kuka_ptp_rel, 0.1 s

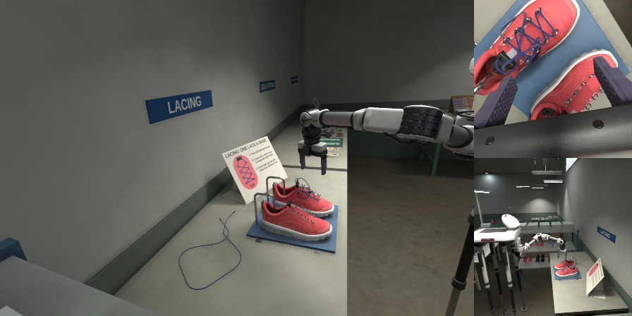R joints -53 111 94 92 64 85 -100, 766 31 244, -4 -8 -100, -88 47 0, 90. Torso joints 676. Base. Camera 659 1025 639, 40 -86 -32, -92 -39 -9

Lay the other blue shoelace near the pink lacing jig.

SET_base({forward 2.0, left 5.2, turn_left 0.00})
